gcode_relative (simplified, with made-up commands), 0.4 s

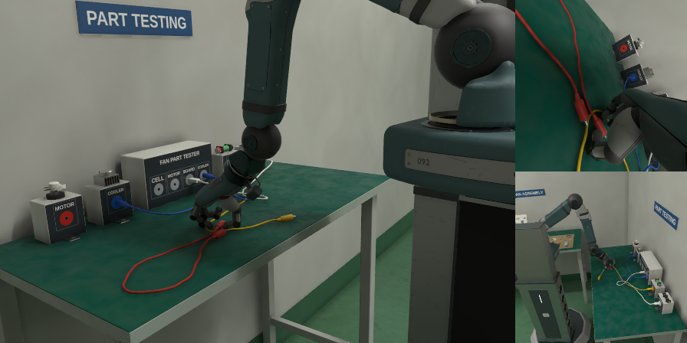R 131 -484 798, -29 -17 -94, 56 -83 -2, 12, tips 18 27 106, 17 66 107, 6 43 74. Base. Camera 734 239 1148, -69 -69 -24, -70 71 -3

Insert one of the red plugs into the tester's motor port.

G91 G1 X3.3 Y6.1 Z4.0 A0.2 B0.2 C0.3 S13.2
M100 (index) -1.0 0.6 1.0
